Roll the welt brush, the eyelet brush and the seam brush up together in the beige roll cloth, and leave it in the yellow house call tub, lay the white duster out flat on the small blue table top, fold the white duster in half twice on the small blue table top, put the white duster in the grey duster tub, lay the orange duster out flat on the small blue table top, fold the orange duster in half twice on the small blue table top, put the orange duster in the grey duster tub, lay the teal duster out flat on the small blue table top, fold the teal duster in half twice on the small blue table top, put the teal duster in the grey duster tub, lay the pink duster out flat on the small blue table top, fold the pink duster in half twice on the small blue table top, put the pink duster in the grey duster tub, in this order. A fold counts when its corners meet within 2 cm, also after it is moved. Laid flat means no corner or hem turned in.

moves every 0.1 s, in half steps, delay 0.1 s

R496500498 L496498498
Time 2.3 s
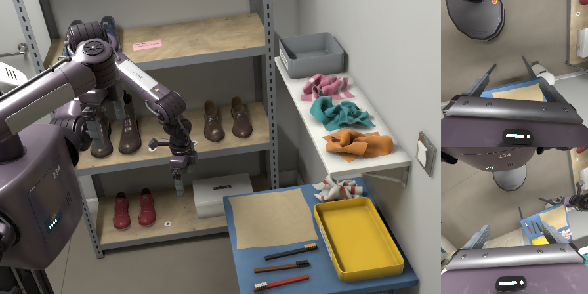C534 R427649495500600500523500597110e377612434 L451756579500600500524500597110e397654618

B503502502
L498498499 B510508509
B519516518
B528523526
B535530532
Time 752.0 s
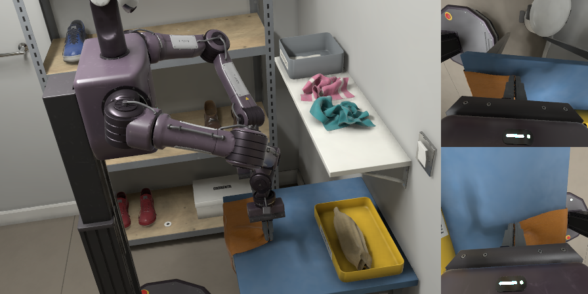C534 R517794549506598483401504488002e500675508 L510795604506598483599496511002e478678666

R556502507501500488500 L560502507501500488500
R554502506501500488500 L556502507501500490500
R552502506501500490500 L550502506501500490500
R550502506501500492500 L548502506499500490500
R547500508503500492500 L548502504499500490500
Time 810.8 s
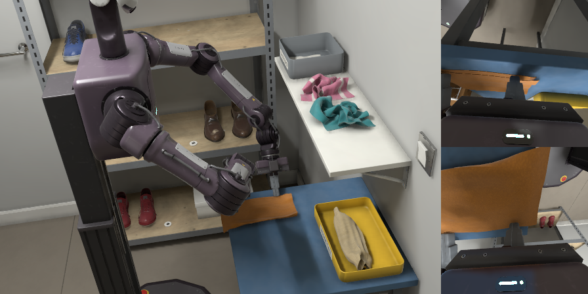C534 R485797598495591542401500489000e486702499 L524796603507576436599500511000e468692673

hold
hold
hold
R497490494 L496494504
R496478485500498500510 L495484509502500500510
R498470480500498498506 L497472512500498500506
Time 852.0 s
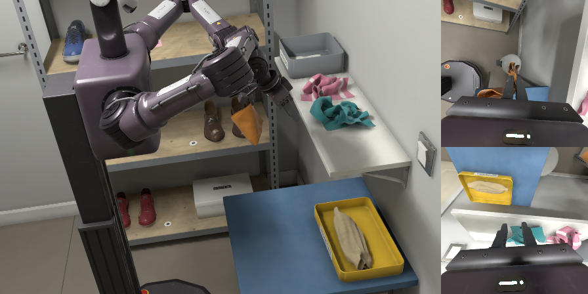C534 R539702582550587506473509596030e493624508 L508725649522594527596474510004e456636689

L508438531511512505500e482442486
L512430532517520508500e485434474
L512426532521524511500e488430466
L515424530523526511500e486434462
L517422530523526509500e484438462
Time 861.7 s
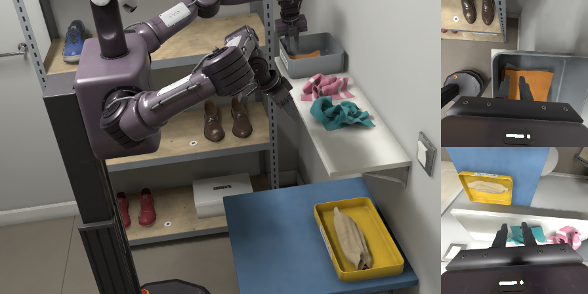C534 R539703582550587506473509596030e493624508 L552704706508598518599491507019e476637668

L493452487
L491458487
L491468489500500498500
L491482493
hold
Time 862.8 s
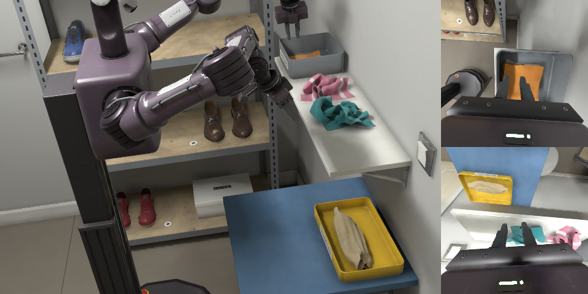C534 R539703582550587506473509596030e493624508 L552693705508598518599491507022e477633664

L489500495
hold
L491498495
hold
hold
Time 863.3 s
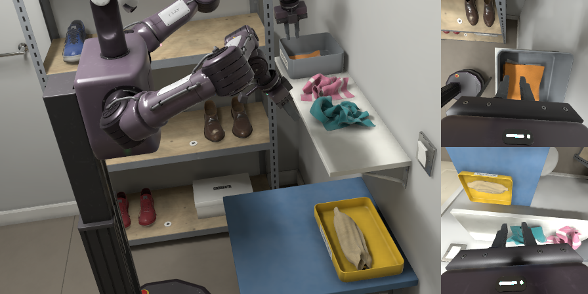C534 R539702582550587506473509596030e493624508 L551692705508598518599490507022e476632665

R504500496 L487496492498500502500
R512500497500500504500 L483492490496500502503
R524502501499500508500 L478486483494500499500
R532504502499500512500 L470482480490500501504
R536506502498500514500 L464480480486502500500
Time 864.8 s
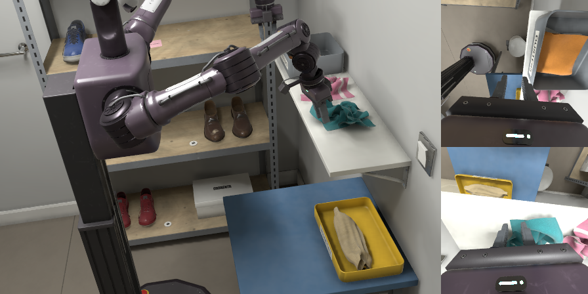C534 R562710585522597503469504595027e498633527 L526690683505598481600495505035e447623688

R514516500499500508500 L450520444476504501500
R508512499499500506500 L454522446476504501500
R504510498 L456524448476502501503
R502512498500500502500 L456534448473502503500
R500512496500500504500 L456542446470504502500
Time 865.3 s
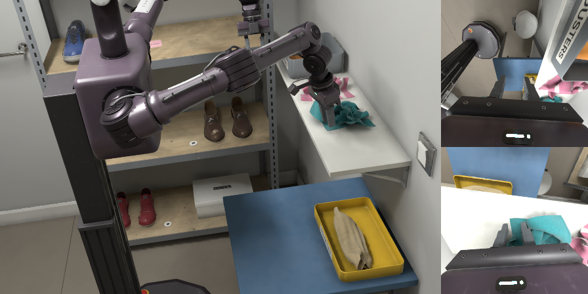C534 R565714586517599502468503595027e498637534 L514698669503591458600498503038e435633698

R500510496 L458552447468504502500
R500510498500500502500 L458558447468504502500
R498510496 L460560447468504502500
R498508496 L464560447468504502504e486554512
R498504496500500500500 L470560448470504500500e491552511
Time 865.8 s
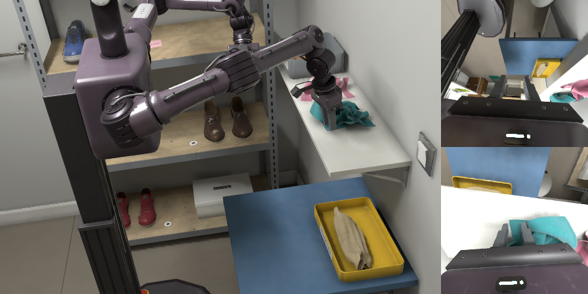C534 R566717586515599502468503595027e498639537 L503714655499574432600500499038e427648704

R496502496 L473558453472502501500
L477556453470502500500
L482558452470502500500
L484562450470502502500
L486562448468502502500
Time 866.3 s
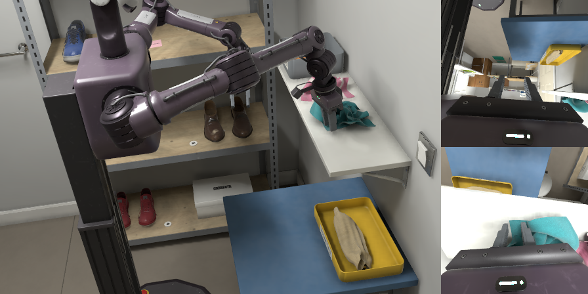C534 R566717586515599502468503595027e498640537 L498730642496551414600501496042e428657705

L488562450470500500500
L490560452472500501503
L489552458474500499500
L490546465478500499500
L495532473484500500500
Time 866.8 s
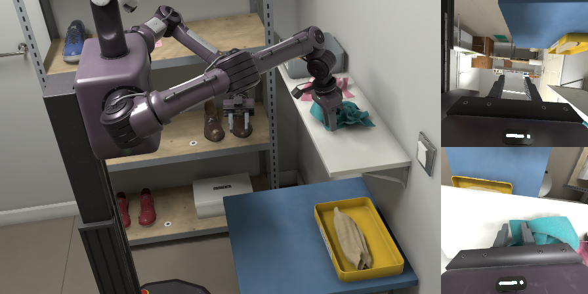C534 R566717586515599502468503595027e498640537 L495746630495527404600501495045e436668703

L496520481490500501500
L497508490
hold
L498498498
hold
hold
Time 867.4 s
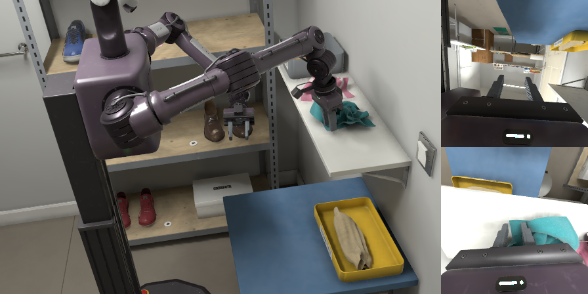C534 R566717586515599502468503595027e498640537 L495749628495522403600501495045e438671701

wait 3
R495500495 L502498500
L504498500
R495500495
hold
hold
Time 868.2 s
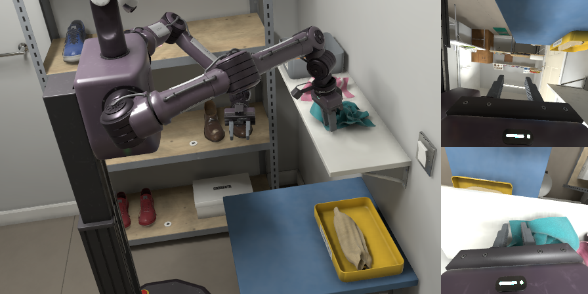C534 R566717586515599502468503595027e498640537 L496749629495522403600501495045e439671701

hold
R496506498500500502500
R500514498
R500514498
hold
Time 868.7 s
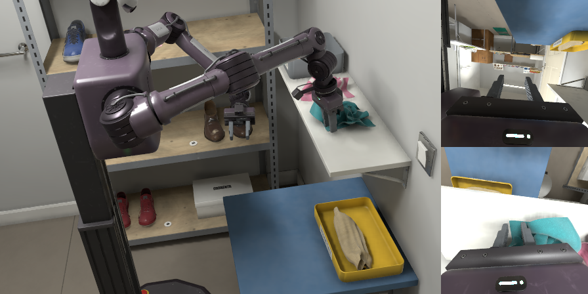C534 R567718586514599502468503595027e498641539 L495749629495523403600501495045e439671701

hold
R498510496500500500496
R496508496
hold
R496506496
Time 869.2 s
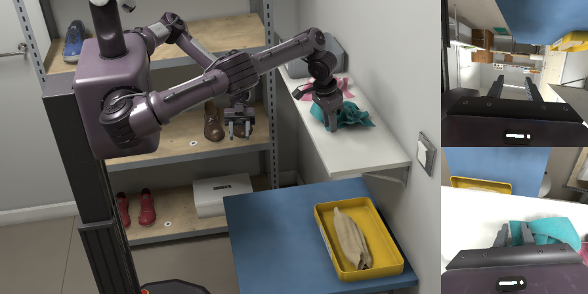C534 R567718586514599502468502595027e498641538 L496749628495522403600501495045e439672701

hold
hold
R496504496
L498498498
R496506496500500500493
hold
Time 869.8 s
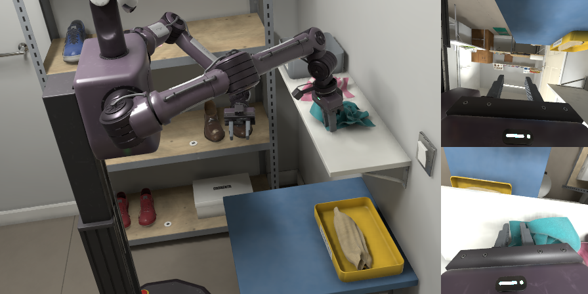C534 R567718586514599502468502595016e498641538 L495749629495523403600501495045e439671701

R497504494498500500495
hold
R496506496500500500494
R496506496500500500494
hold
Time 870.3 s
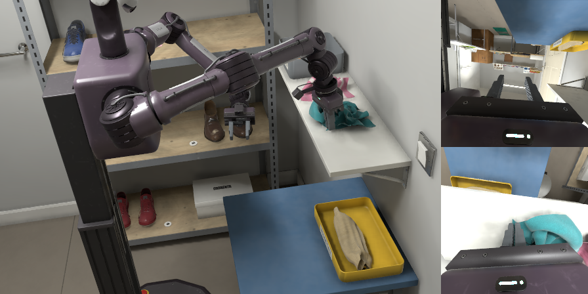C534 R567718586513599502468502595002e498641539 L495749629495522403600501495045e439671701

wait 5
R497504494
hold
hold
R495506495
hold
hold
hold
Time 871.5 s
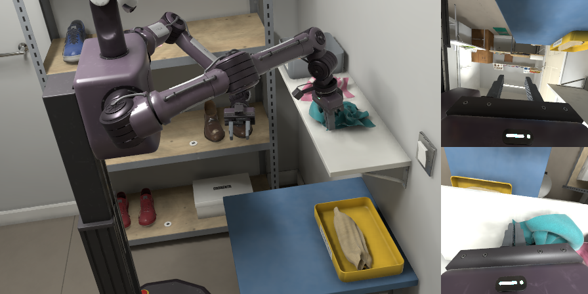C534 R567718586514599502468503595002e498641539 L495749629495522403600501495045e439671701

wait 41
R495504493
R495502493
R497498494500500500495
R497496492
R495492491
R493488491
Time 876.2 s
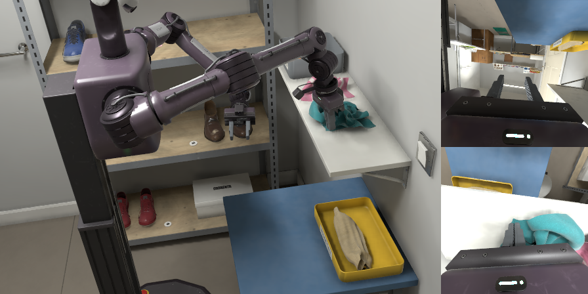C534 R567717585513599502468503595000e498640538 L496749629495522403600501495045e439671701

R493484491e496488502
R495484489e494486499
R495478487500498498500
R495480487
hold
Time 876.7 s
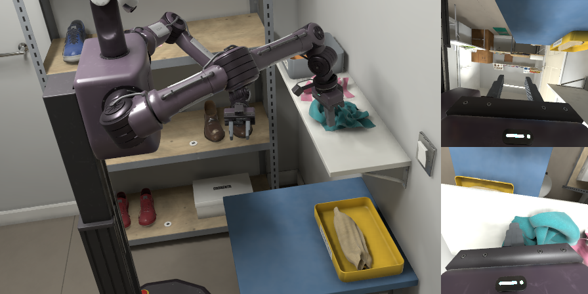C534 R567712583514599502467503594000e497636535 L495749629495522403600501495045e439671701

R495500495502500500500
hold
hold
R494500501500502500500
R493502505500504502500
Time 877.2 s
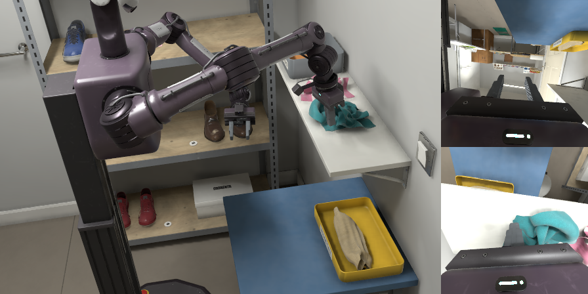C534 R566713583514599502468502595000e497636535 L496749629495522403600501495045e439671701

R491504509500506504500
R491506511500506504500
R491508509500506504500e494514538
R491508505500508504500e492510535
R492508503500508504500
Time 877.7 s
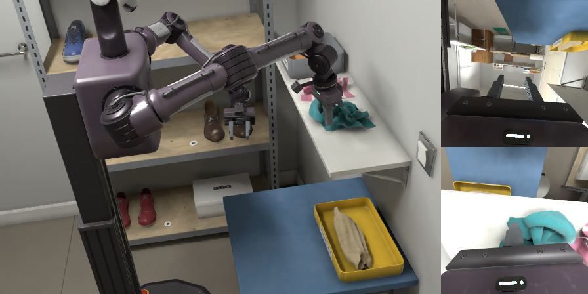C534 R565715587510599501473502596000e496638542 L496749629495522403600501495045e439671701

R492510501500506502500
R492512499500506502500
R492512499498506504500
R492508499498506502500e493514529
R492504499500504500500e494502515
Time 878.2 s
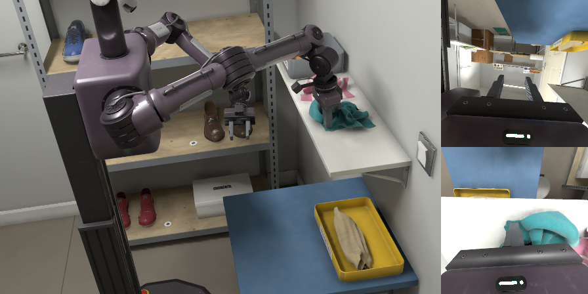C534 R565717589508600499479502598000e495641548 L496749629495522403600501495045e439671701

hold
hold
hold
R495500495500500500500
hold
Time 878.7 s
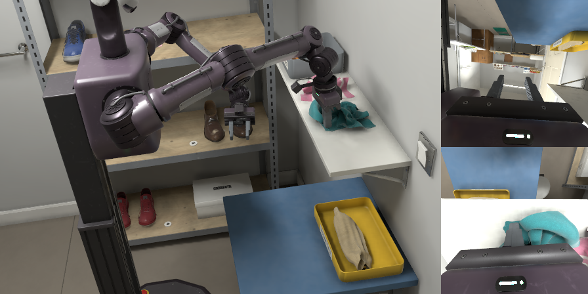C534 R565718588507600499480502598000e495641548 L496749629495523403600501495045e438671701

hold
hold
hold
R493500493
R493500493
hold
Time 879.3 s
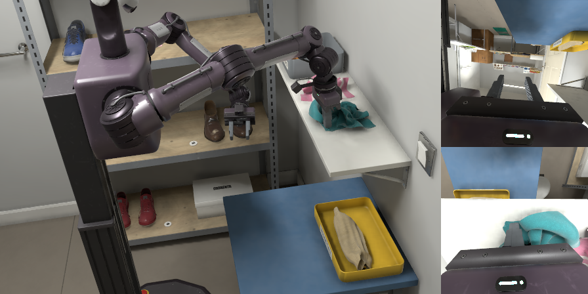C534 R564718588507600499480502598000e495641547 L496749629495522403600501495045e438671701

hold
hold
R493502493
R493506493
R495506493
R495506493500500500512
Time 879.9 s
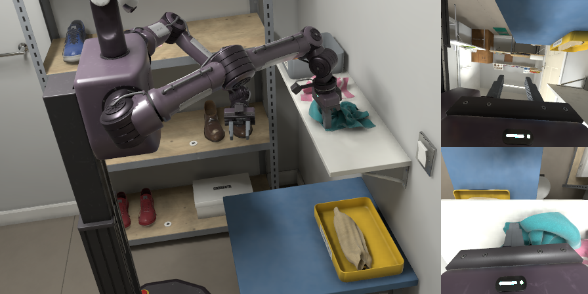C534 R564718588507600499480502598000e495641547 L495749629495522403600501495045e438671701

R495504491
R497504490500500500517
R498504486
R496504485500500500522
R495504487
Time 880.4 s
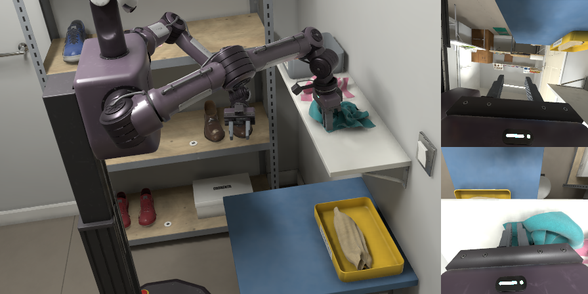C534 R565718586508600499480502598022e496640545 L496749628495523403600501495045e439671701

R495504489500500500503
R495502489
R495504489
hold
hold
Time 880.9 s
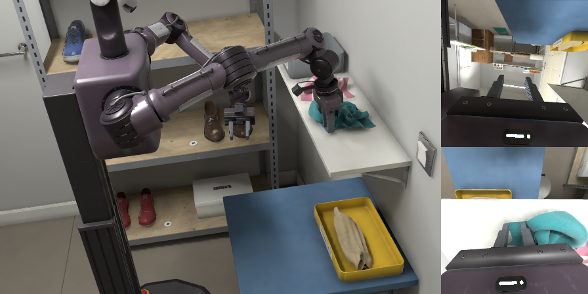C534 R565718585508600499480502598025e496640543 L495749629495522403600501495045e439671701

hold
hold
R495504495500500502500
R495506495502500502500
R495506495504500500500
R495508493
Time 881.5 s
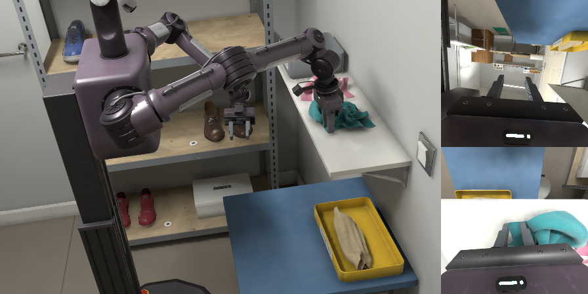C534 R565718585507600501480501598025e496640542 L495749629495522403600501495045e439671701

R495508493500500500495
hold
hold
hold
hold
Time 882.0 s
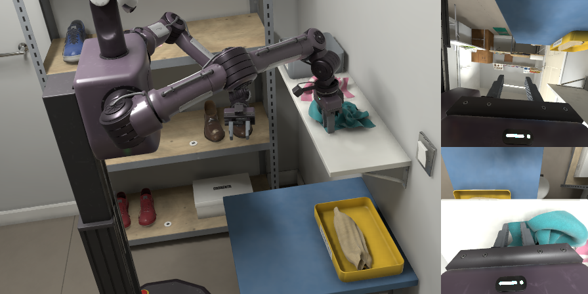C534 R565718585507600502480500598020e497640542 L495749629495522403600501495045e439671701

R496506496
R496506496500500500496
hold
R495508495
hold
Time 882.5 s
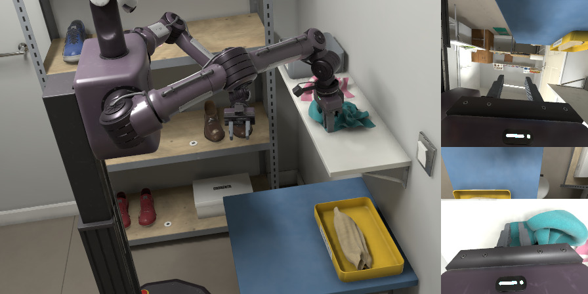C534 R565718585507600502480500598016e497640542 L495749629495522403600501495045e439671701

R495508495498500500495
R495506495
hold
R495508493
R495508493500500500494
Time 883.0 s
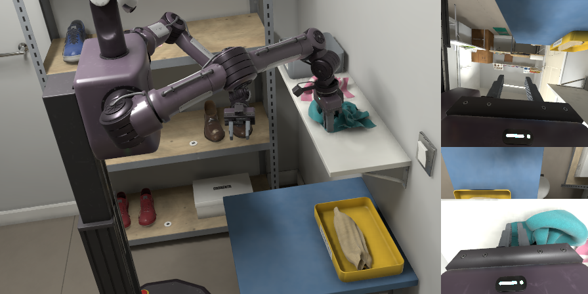C534 R565718585507600501480500598012e496640542 L495749629495522403600501495045e439671701

R495508493500500502494
R497506494500500502495
hold
R496508496
hold
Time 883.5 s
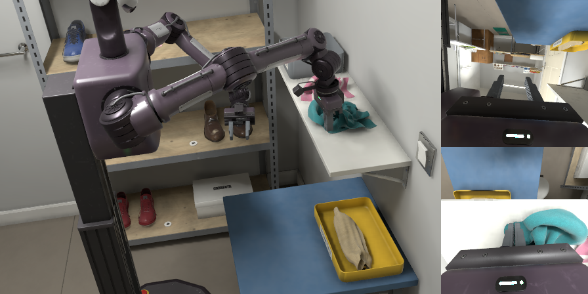C534 R565718585506600501480500598000e496640543 L495749629495522403600501495045e439671701

hold
R495506495
hold
R496508496
hold
hold
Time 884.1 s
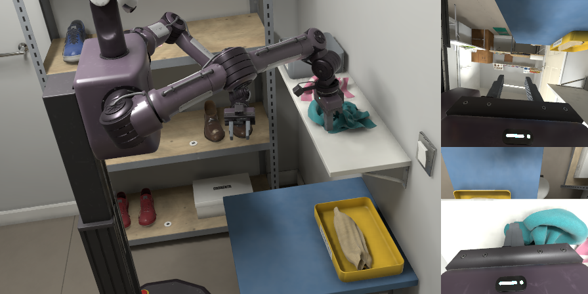C534 R565718585506600501480500598000e496640543 L495749629495522403600501495045e439671701

hold
R495504495500498500510
R496502496498498500509
R496498496498496500500
R495494495500494500514
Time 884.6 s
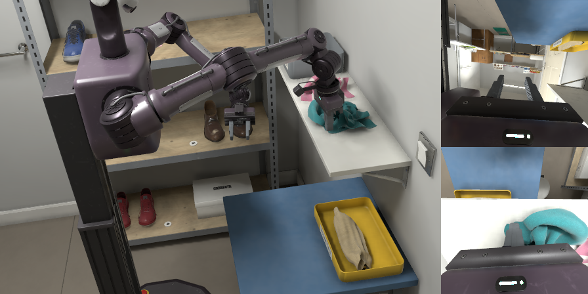C534 R565718585506600500478501598006e496640544 L496749629495522403600501495045e439672701

R496494496500494502500
R496496496500492502512
R498500498500490502500
R500500496500490502520e493512525
R498500498500490502500
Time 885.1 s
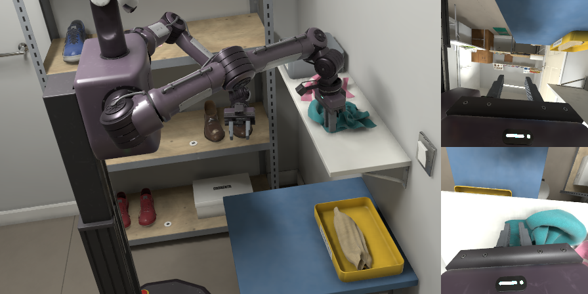C534 R566718585504600501470501595028e495642548 L496749629495522403600501495045e438671701

R498500496500490502507
R498500496500492502500
hold
R495500495500498500500
hold
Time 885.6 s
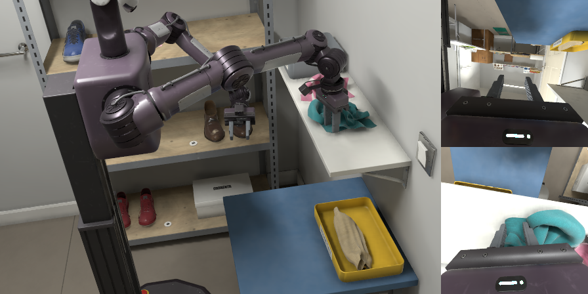C534 R567718586502600500464501593035e494643551 L496749629495522403600501495045e439671701

hold
hold
R492500497502502500496
R490500497504502502500
hold
hold
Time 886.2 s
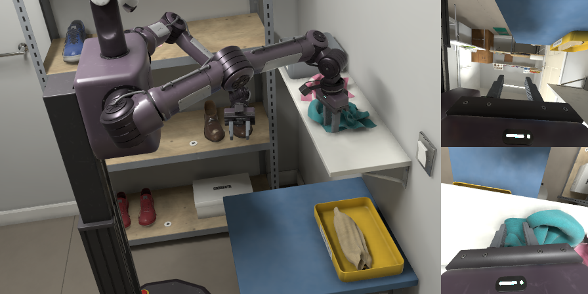C534 R567718586501600502465499594031e494643550 L496749629495522403600501495045e439671701

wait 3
R494502497500500498500
R494508497
R493512495498498500500
R493512495
R493512495500500500496
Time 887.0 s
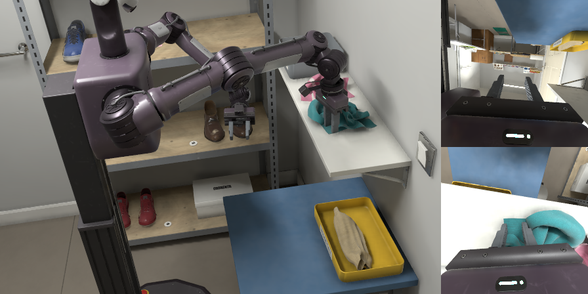C534 R567718586502600501464500593031e494644551 L495749629495522403600501495045e439671701

R493510495
hold
hold
hold
R492508497
R492508497500500500497
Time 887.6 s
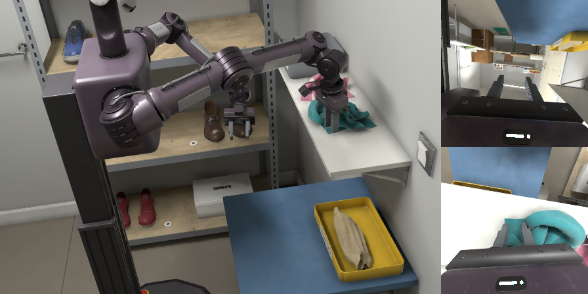C534 R567718586502600501464500593027e494644551 L495749629495522403600501495045e439671701

hold
hold
hold
R495508495500500500495
hold
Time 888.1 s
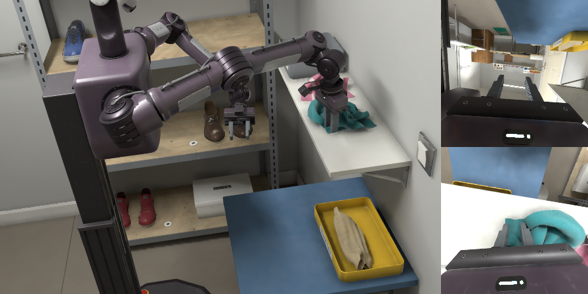C534 R567718586502600501465500594020e494643550 L495749629495522403600501495045e439671701

hold
R495510495
R495510495500500500497
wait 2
R494508497
R494508497500500502495
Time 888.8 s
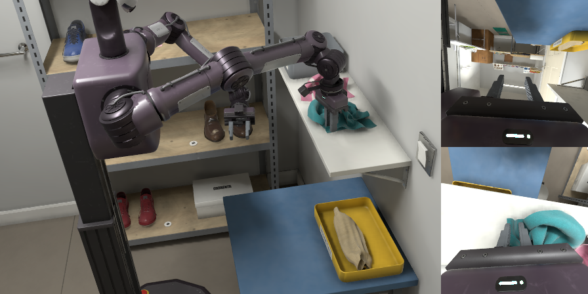C534 R567718586502600501465500594017e494644551 L495749629495522403600501495045e439671701

hold
hold
hold
R493510495500498500494
R493508495500498500494
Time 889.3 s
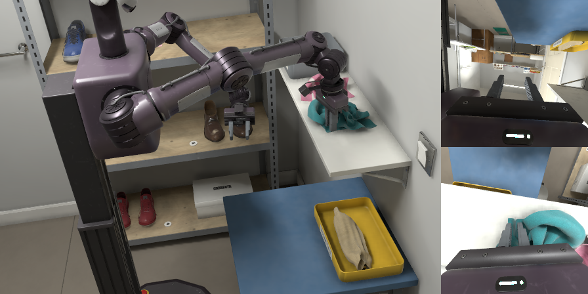C534 R567718586502600501465500594005e494644551 L495749629495522403600501495045e439671701

R495508495500500500500
R495510495500500500495
hold
R495508495500500500500
hold
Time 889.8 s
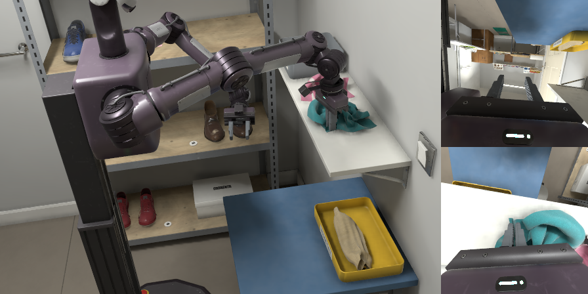C534 R567718586502600501464500593003e494644551 L495749629495522403600501495045e439671701

hold
hold
R495510495
hold
R495508495
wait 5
R493504495500500498500
R493500493
